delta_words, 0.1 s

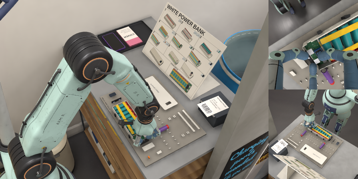R 35 1034 655, -3 100 6, 50 -3 87, 25, tips 0 -20 131, 18 10 129, -18 10 132. Base. Camera 1062, 0 74 67, 100 0 0

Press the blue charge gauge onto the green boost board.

R down 8 near 1 tipaway 0 open 2t500500501i501501505m501501500 B500500500
